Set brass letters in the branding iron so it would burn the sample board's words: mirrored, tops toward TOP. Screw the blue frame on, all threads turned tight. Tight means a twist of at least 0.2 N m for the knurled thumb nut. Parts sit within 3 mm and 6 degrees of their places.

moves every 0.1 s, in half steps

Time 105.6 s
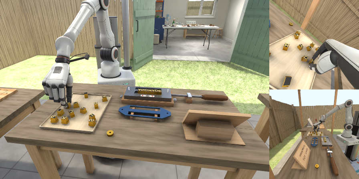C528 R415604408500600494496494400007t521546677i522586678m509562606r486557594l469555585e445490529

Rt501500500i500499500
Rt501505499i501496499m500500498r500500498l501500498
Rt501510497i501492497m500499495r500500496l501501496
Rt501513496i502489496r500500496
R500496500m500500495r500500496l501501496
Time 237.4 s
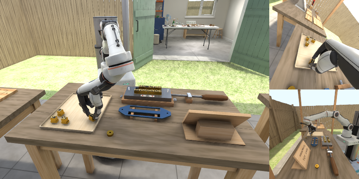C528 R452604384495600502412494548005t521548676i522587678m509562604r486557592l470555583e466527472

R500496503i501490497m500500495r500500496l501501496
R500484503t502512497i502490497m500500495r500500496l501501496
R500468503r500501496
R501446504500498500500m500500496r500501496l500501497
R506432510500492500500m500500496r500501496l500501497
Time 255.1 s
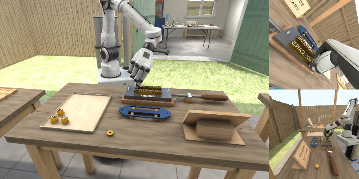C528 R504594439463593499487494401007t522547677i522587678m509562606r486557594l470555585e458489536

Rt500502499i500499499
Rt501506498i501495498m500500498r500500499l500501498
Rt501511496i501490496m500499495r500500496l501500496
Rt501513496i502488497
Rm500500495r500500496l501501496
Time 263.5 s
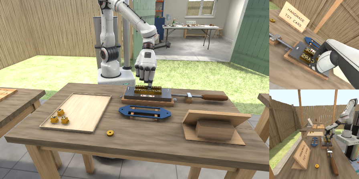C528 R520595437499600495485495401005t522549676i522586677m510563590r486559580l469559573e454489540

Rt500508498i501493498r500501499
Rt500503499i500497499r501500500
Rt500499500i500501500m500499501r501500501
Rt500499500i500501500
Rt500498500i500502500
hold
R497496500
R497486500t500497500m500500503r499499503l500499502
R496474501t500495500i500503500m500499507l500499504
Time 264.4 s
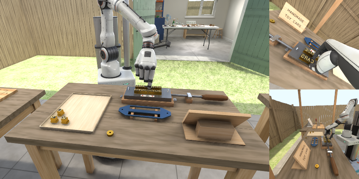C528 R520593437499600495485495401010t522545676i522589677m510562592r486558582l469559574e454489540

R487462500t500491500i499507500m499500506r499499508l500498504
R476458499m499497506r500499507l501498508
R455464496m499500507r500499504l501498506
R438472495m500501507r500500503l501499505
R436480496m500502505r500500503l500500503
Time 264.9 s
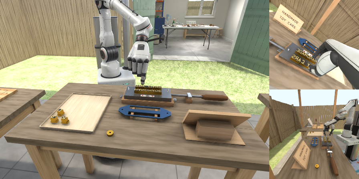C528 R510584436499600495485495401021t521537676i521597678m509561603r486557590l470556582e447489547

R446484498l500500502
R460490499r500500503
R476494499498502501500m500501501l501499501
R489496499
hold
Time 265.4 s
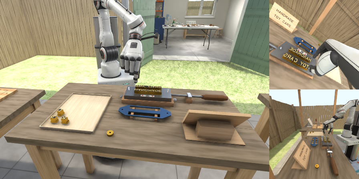C528 R502582435499600494484494401021t521537676i521597678m509562605r486557594l470555585e444489552

hold
hold
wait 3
Rt500498500i500503501m500500501
Rt500487503i501512503m499501517
Rt500469503i505533503m497514545
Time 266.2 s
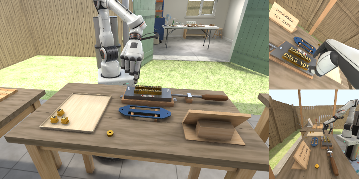C528 R502582435499600494484494401032t521529678i522605680m509561615r486557594l470555585e444489552

Rt500461501i506542500m497553566
Rt500462497i508534498m497574554
Rt500475496i508520496m502565527
Rm504541505
Rm503519500
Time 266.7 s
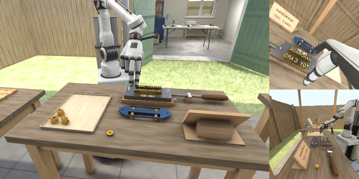C528 R502582435499600494484494401136t521485675i533648677m508643678r486557594l470555585e444489552

hold
hold
R500500487t500506502i501493501m500493500
R502500472t500512502i501487501m500488500
R509502448502500499500t500516501i500487500
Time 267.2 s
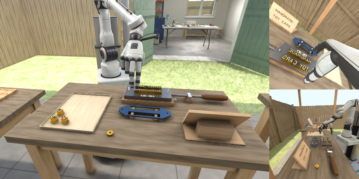C528 R503583431499600495484494401124t521493677i534638678m509640678r486557594l470555585e446489550

R514502426i500490500m500489500
R517504408502498499500t500508500i500496500m500489500
R519504395502498499500t500504500i500495500m500496500
R519508398t500504500i500496500m500495500
R517512405499500498500i500496500
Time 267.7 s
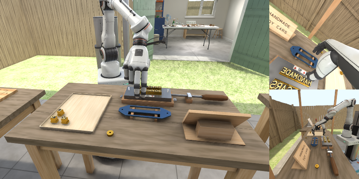C528 R508585406499600498485498401103t521505677i534628678m509629678r486557594l470555585e459490529

R512518424499500498500t500502500i500500501r500500499l500500499
R510524440i500499500r500501500l500501500
R506532466t500504500i500498500m500498500r500500499l500500499
R501536489t500509500i500495499m500496499r500501496l500501497
R498530501t500499500i500500499m500500499r500500501l501500500
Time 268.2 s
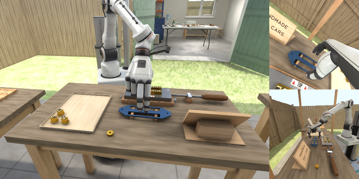C528 R510593394499600498486498401092t521511677i534625678m509625678r486557591l470556583e465494516

R500518503i500501500m500502500r500500501l500500501
R498508501
hold
R497498503
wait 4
R500496503
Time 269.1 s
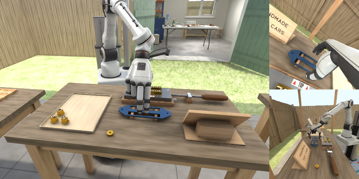C528 R510595394500600497485497401100t521506677i534627678m509628678r486557593l469556584e465494516

hold
hold
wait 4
R496510501i500501500
R494524502500502500500t500504500i500498500m500498500l501500499
R496534501t500501500i500499500l501500500
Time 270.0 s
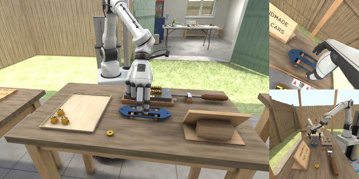C528 R510598395500600497485497401100t521506677i534627678m509627678r486557593l470556584e465495515

R497534500t500502500
R497532503t500509500i500496500m500495500r500500497l500500498
R497522503t500501500i500499500m500499500r499500500l500500501
Rt500507500i500496500m500496500r500500498l500500499
R498502501t500496500i500500499m500501500r500500502l500500502
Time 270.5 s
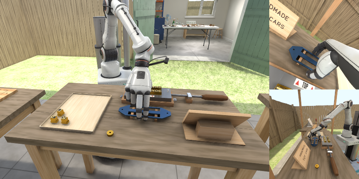C528 R510605395500600497485497401090t521512677i534624678m509623678r486557592l470556584e467496513

Ri500500499l500500501
Rt500502500i500496500m500495500
Rt500503500i500493501m500495500
Rm500495500
Rt500503500i500495500m500495500
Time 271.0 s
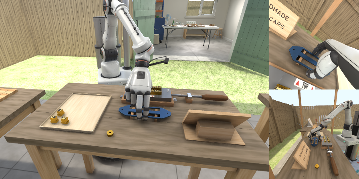C528 R510605394500600497485497401084t521513677i534618678m509619678r486557594l470556585e467496512

Rt500503500i500501500m500495500
Rt500503500i500501500m501500500
Rt500499500i500499500m500499500
Rt500505499i500495499m500496499r500500499l501500499
Rt500512499i500492499m500492498r500500496l501500496
Rt501517498i499491499m500490498
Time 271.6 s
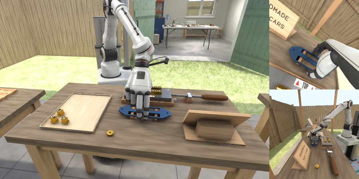C528 R510605394499600497485497401078t521516676i534615678m509615678r486557591l470556583e467496512

R500490503r500500496l501501496
R500478503t501518499i499490500m500490499r500500496l501501496
R498458501r500500496
R498438504t501518498i500491499m500491499r500501496l500501497
R500428516t500513498i500491499m500489498r500501496l500501497
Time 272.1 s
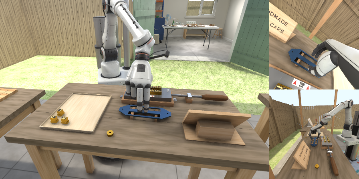C528 R510595395500600497485497401049t523535675i533605677m509605676r486557585l470557577e465495515

R505430535t500510498i500491499m500491499r500501496l500501497
R505448540t499494502i501500501m500501502r499500509l500498508
R502476524t499495502i501499501m500499502
Rt499496502i501499501m500498502
hold
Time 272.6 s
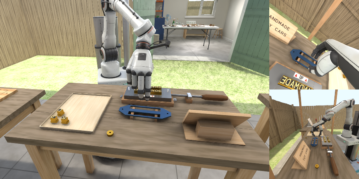C528 R511587401499600497485497401043t522535676i534599678m509599678r486557594l470555585e462492523

Rt500504500i500496500m500495500
Rt500504500i500496500m500495500
Rt500504500i500496500m500495500
Rt500503500i500496500m500495500
Rt500503500i500496500m500495500
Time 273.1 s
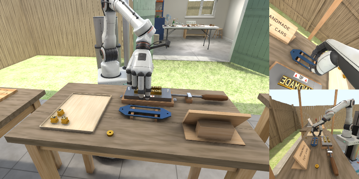C528 R511587401499600497485497401031t522540676i534593678m509591678r486557594l470555585e463492522

Rt500503500i500496500m500495500
Rt499503500i500496500m500495500
Rt499503500i500496500m500495500
Rt500503500i500495500m500495500
Rt500504500i500495500m500495500
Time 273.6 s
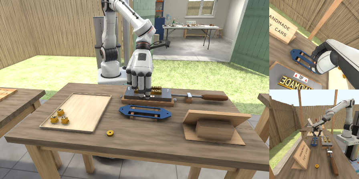C528 R511587401499600497485497401019t521545676i534587678m509583678r486557594l470555585e463492522

Rt500504500i500495500m500495500
Rt500504500i500495500m500494500
Rt500504500i500495500m500494500
Rt500504500i500495500m500494500
Rt500504500i500495500
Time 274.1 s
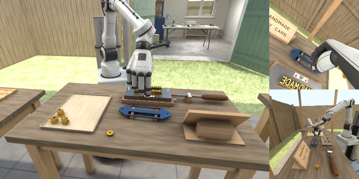C528 R511587401499600497485497401005t522551676i534579678m509575678r486557594l470555585e463492522

Rt500504500i500495500
Rt500504500i499495500
R497502497t500496500i499508500m500511500
R497510487500502500500t500489500i500517501m500517500
R495522475t500483500i500522501m500520500
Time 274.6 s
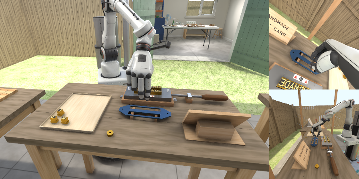C528 R511589399499600498484498401018t522547676i534587679m509586678r486557594l470555585e463493521

R494534468500504500500t500482500i500519500m500519500
R494534474t500482500i500517499m500518500
R497526487t500482500i500517499m500518500
R497512497t500482500i500517500m500518500
R497504503t500481500i500517500m500518500
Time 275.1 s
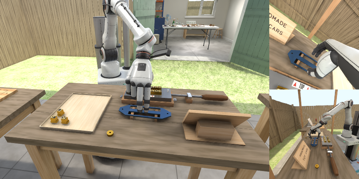C528 R510596394499600498482498402074t521519677i534615678m509615678r486557594l470555585e466495515

Rt500484500i500515500m500515500
hold
hold
hold
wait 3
R498510501t500503500
